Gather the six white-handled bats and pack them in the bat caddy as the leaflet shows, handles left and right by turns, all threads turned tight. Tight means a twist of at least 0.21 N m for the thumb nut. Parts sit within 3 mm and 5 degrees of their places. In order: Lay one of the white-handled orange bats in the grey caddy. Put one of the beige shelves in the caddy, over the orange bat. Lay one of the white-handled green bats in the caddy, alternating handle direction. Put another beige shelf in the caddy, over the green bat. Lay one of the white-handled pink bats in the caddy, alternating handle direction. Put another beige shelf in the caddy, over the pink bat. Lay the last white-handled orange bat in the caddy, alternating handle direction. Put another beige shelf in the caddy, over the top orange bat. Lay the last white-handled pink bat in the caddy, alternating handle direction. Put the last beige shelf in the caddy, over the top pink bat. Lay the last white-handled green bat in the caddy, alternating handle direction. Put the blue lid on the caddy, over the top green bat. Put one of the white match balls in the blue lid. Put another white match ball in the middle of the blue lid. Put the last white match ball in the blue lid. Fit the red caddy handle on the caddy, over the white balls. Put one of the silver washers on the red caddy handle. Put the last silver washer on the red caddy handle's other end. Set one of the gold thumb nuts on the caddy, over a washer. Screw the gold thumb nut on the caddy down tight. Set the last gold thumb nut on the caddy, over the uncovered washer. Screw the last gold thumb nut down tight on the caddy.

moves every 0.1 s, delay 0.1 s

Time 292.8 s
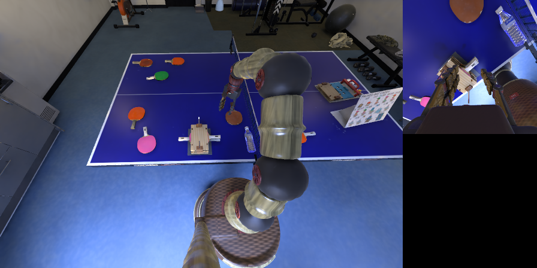C561 R544681397491599491573500431057e547555315 E497560

R553496489503524495500
R553496488503524494500
R550496489502522494500
R546496490502521495500
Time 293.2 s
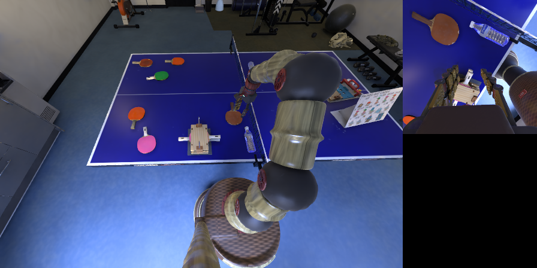C560 R566680392496600499544501410057e555551307 E497560

R539497491501518495500
R531497493501514496500
R521497496500509497500
R512498497500505498500
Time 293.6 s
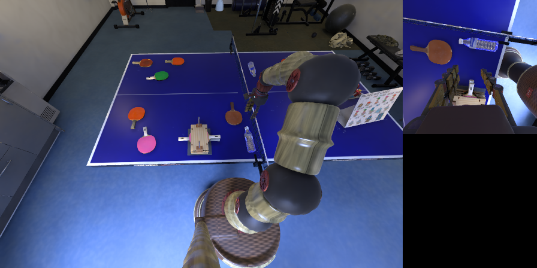C560 R582679390501600501520501402057e560550304 E497560

R506498498500502498500
hold
hold
hold
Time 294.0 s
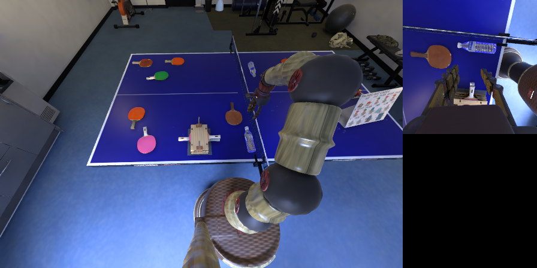C560 R584679389503600501517500401057e561550304 E497560

hold
hold
R498499499
hold
hold
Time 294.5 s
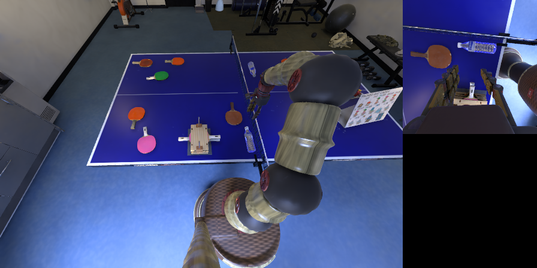C560 R584679389503600500517500402057e561550304 E497560

hold
B496498500
B485494498
B470488496
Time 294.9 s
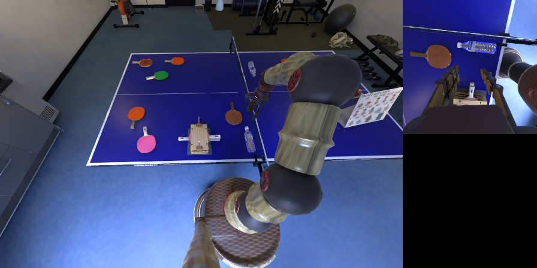C561 R584679388503600500517500402057e561550303 E497560

B459483495
B456482495
B460484495
B471488496
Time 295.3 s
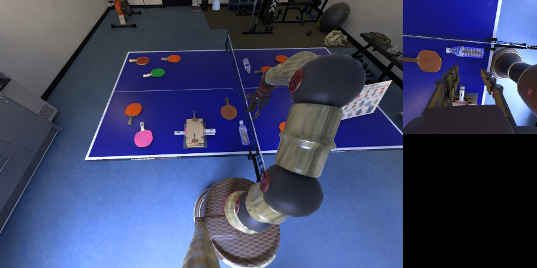C560 R584678389503600501517501401057e559549306 E497560

B487494498
B497494500
B498486500
R501498498 B496475500
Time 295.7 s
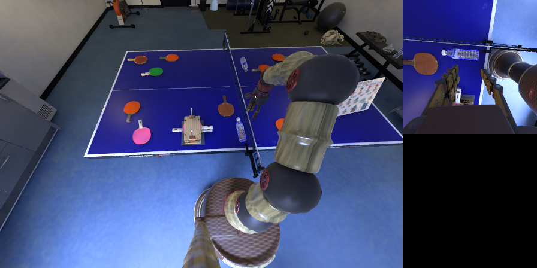C560 R584679390503600500517500402057e561550305 E497560

B495466499
B494458499
B492451499
B491447500
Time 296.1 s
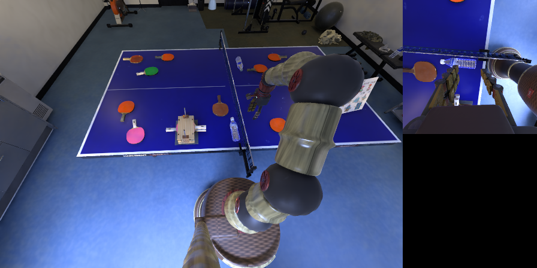C560 R585679389503600501517500401057e559550304 E497560

B491445500
B491444499
B492446499
B492450499
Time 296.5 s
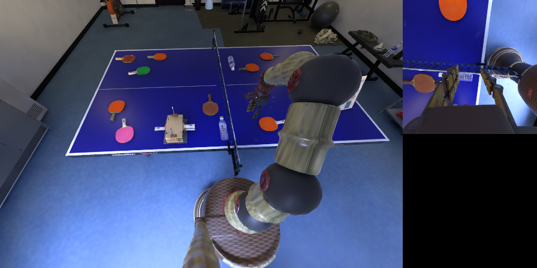C561 R584679389503600500517500402057e558550304 E497560

B493455499
B494463500
B495472500
B497482500
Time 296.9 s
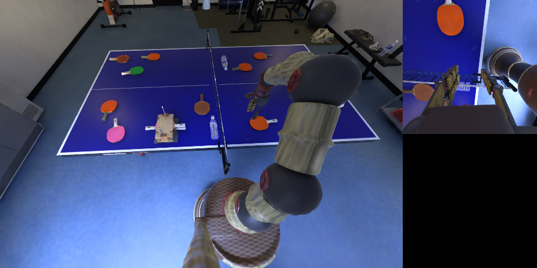C560 R583679389503600500517500402057e557550304 E497560

B499492500
B501492500
B503483500
B505470500
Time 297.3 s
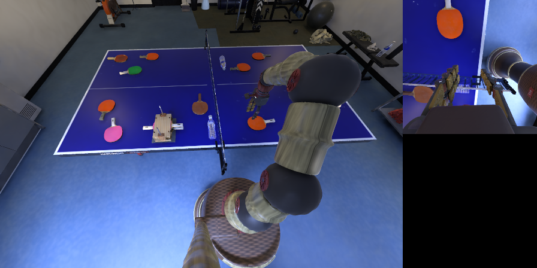C560 R584679389503600501517500402057e561550304 E497560

B507459500
B508449500
B509442500
B510438500
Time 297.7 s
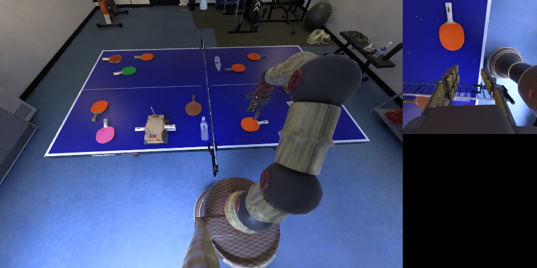C560 R585679389503600500517500401057e559550304 E497560

B510437500
B510439500
B509443500
B508450500
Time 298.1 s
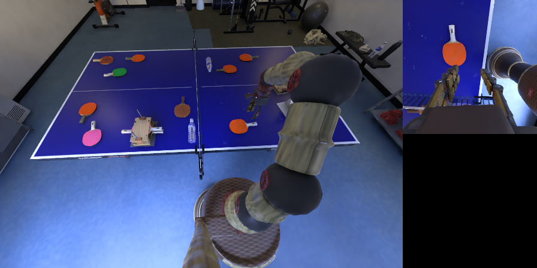C560 R583679389503600500517500402057e557550303 E497560

B506460500
B504472500
B502485500
B503494500
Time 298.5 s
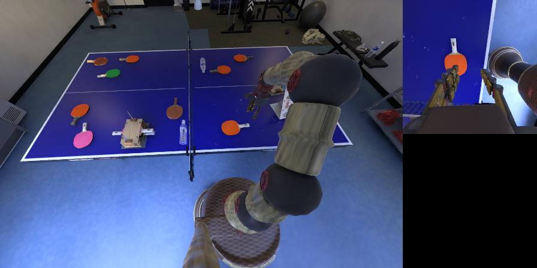C561 R582679389503600500517500402057e557550303 E497560

B508496500
B516494500
B524491500
B529489501
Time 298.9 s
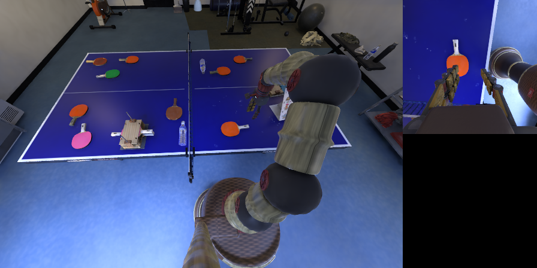C560 R584679390503600501517500402057e561550305 E497560

B532488501
B533487500
B531488500
B526490501
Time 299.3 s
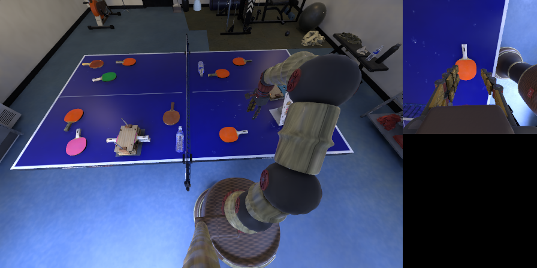C561 R584679389503600500517500402057e560550302 E497560

B519492500
B511495500
hold
hold
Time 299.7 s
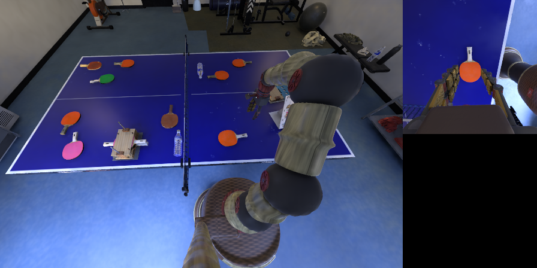C561 R584679388503600500517500401057e560550302 E497560

hold
hold
hold
hold
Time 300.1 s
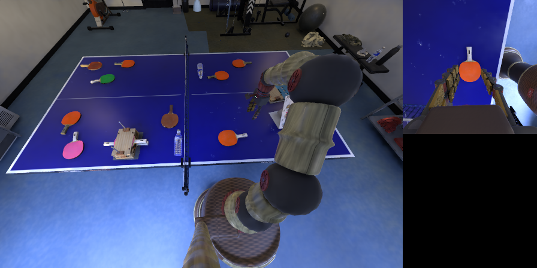C560 R584679389503600500517500401057e561550304 E497560

hold
hold
R500505498
R500513499
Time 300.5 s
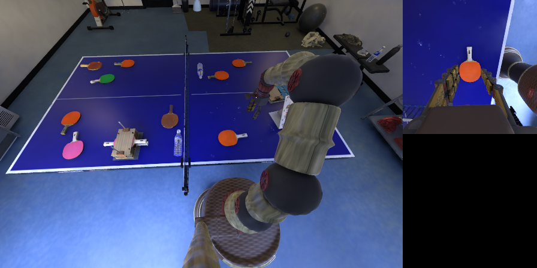C560 R584679389503600501517500402057e561550304 E497560

R500526499
R500535500
R500545499
R500549499
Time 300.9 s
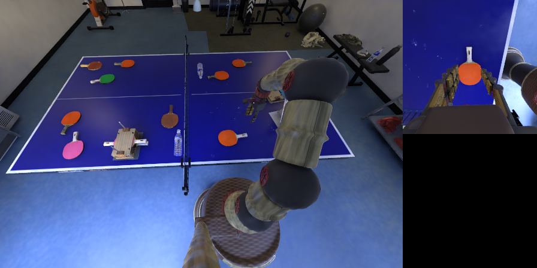C560 R584692389503600500517500401057e562554309 E497560

R500552497501501500500
R500552498501501500500
R500552498
R500551499
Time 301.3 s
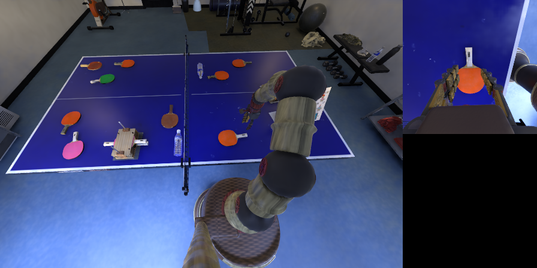C561 R584715389503600500516499401057e565566319 E497560

R499552498
R499551499
R499547498
R500539499
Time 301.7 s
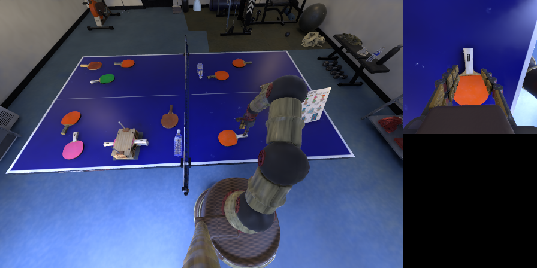C561 R584738389503600500516499401057e567580329 E497560

R500528499
R500517498
R500507499
R499501499
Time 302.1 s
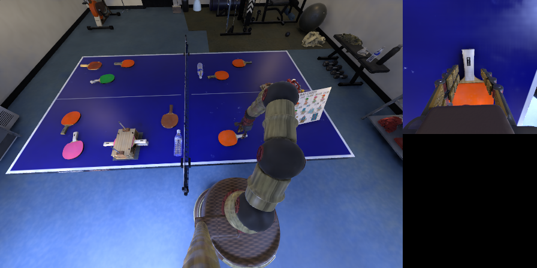C561 R584750388503600500516500401057e569590334 E497560

hold
hold
hold
R500500499
R499502500
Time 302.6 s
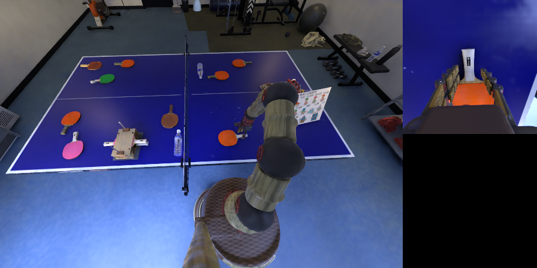C561 R584750389503600501516500401057e569591335 E497560

R499503500
R499503500
R499503500
R499504500
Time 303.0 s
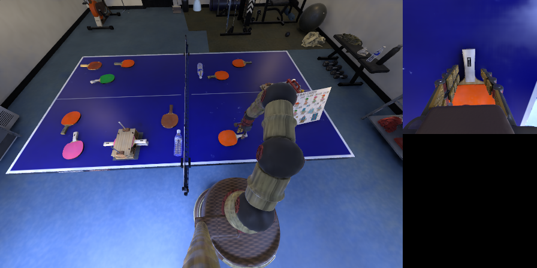C561 R584752389503600500516500401057e569592336 E497560

R499504500
R499504499
R500504499
R500504499
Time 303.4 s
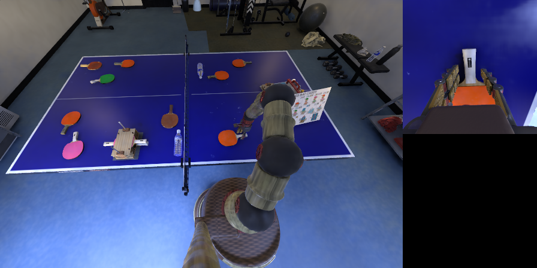C561 R583755389503600500516500401057e569594337 E497560

R500503499
R499504499
R499504498
R499504498
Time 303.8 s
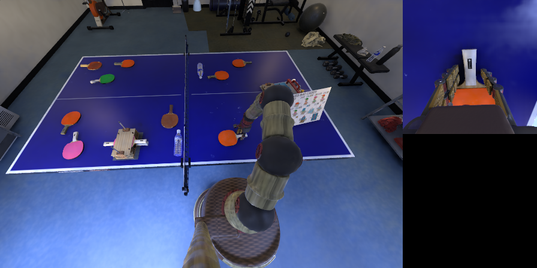C561 R583757389503600500516500401057e569596337 E497560

R500503499
R500498499
hold
hold
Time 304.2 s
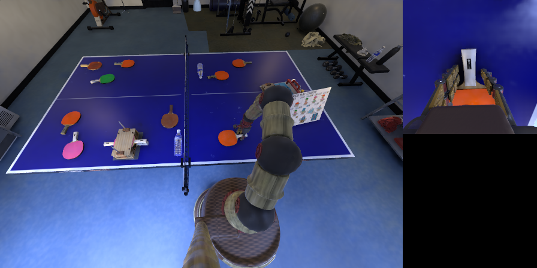C561 R584758389503600501516500401057e569597338 E497560

hold
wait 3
R499498500500500500460
R500498500500500500460
R500498499500500500460
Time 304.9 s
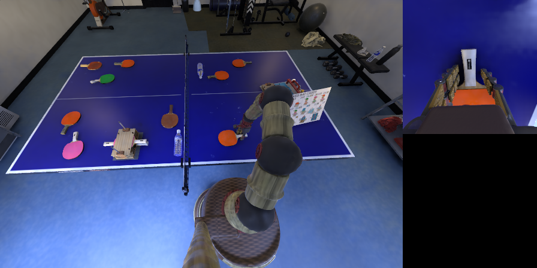C561 R583758389503600501516500401057e569597338 E497560

hold
R499498499500500500460
R499498499500500500460
R500498499500500500466
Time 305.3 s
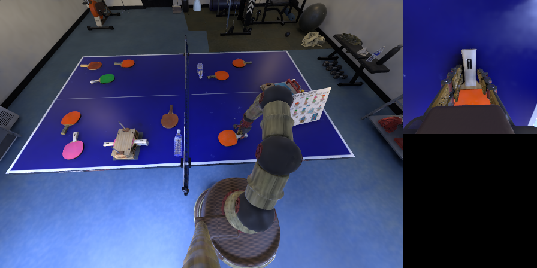C561 R583758389503600501516500401035e569597338 E497560

hold
hold
hold
hold
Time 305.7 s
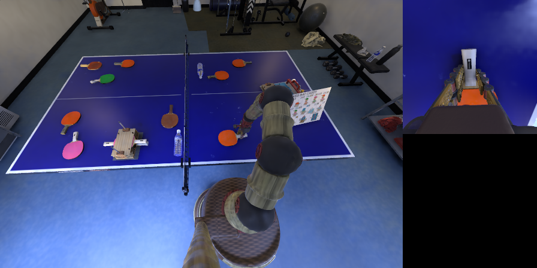C561 R584758389502600500516500401029e569597338 E497560

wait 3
R499495499
R499492499
R500489499
R500487499
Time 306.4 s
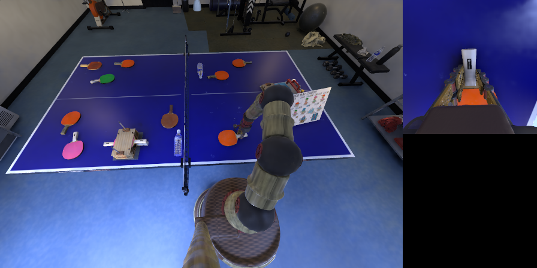C561 R583756389503600501517500401029e569596337 E497560

R499483499
R499480499
R499475499
R500471499
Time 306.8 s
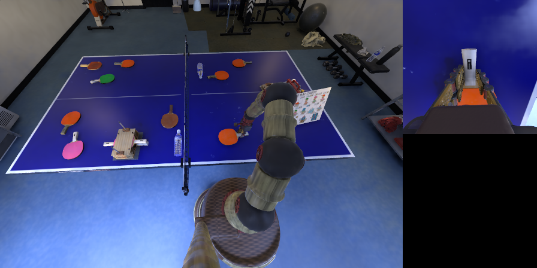C561 R583750389503600501516500401029e568591335 E497560

R500465500
R499460499
R499454499
R500450499
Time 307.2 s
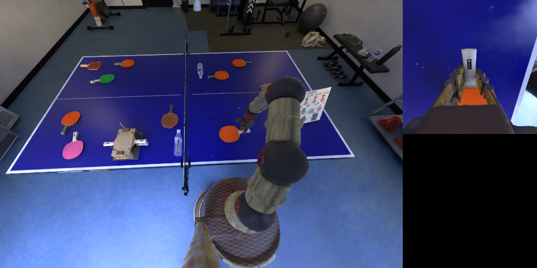C561 R583736389503600501516501401029e567580329 E497560

R500447499
R500446499
R499446499
R499447499
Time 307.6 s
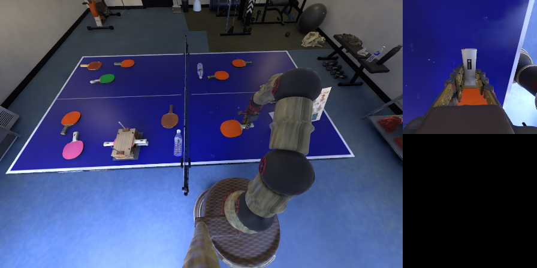C561 R584715390503600501516501401029e565567320 E497560

R498451499499499501500
R497456499499498501500
R494464498499496500500
R491470499500494500500
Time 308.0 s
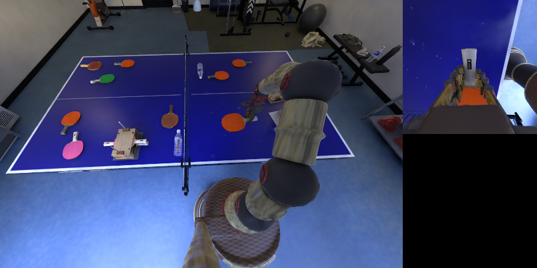C560 R583694389502600501518500402029e562556311 E497560

R487477498500491501500
R484481497500489501500
R481488496500486501500
R478492496500484500500
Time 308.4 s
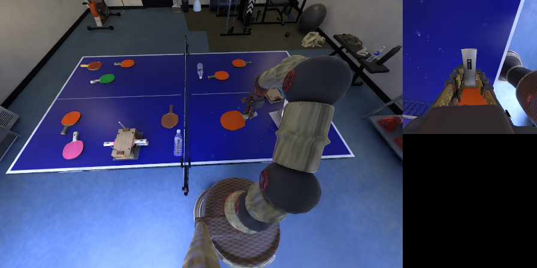C560 R578684389503600501530500405029e559551305 E497560

R474496496499481500500
R471496496499479501500
R468497495500477501500
R466497494500476501500
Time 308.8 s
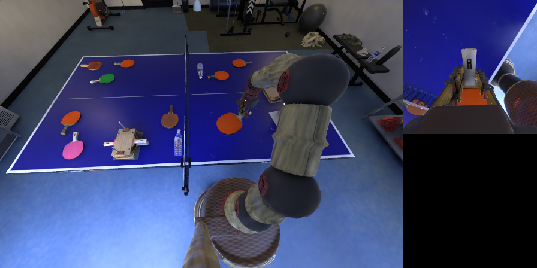C560 R567683388503600501556499417029e554549303 E497560

R463496494500474501500
R461496494499472502500
R461496494499471502500
R461497494499471501500
